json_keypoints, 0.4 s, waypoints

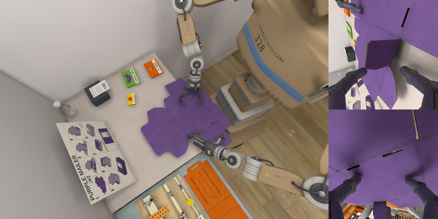R 380 -57 22, 32 52 -79, -93 33 -16, 82, tips 0 -50 146, 0 49 146. L 469 139 59, 45 -70 -56, -23 51 -83, 61, tips 0 39 146, 0 -38 146. Base. Camera 603 254 971, -7 -34 -94, -92 39 -7
{"right": {"points": [341.1, -120.0, 117.2, 427.1, -74.2, 30.7, 332.7, -40.7, 14.1], "thumb": [0.0, -49.6, 146.5], "index": [0.0, 48.6, 146.3]}, "left": {"points": [415.7, 222.6, 126.7, 460.1, 159.8, 26.0, 478.9, 118.1, 92.9], "thumb": [0.0, 39.5, 145.6], "index": [0.0, -38.1, 146.3]}, "base": [0.0, 0.0, 0.000]}

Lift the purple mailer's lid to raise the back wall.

{"right": {"points": [347.1, -118.6, 114.6, 430.6, -75.4, 23.4, 332.6, -41.3, 9.9], "thumb": [0.0, -49.6, 146.6], "index": [0.0, 51.6, 147.3]}, "left": {"points": [468.0, 205.4, 118.8, 512.6, 142.8, 18.2, 531.3, 101.2, 84.8], "thumb": [0.0, 39.1, 145.6], "index": [0.0, -38.2, 146.3]}}
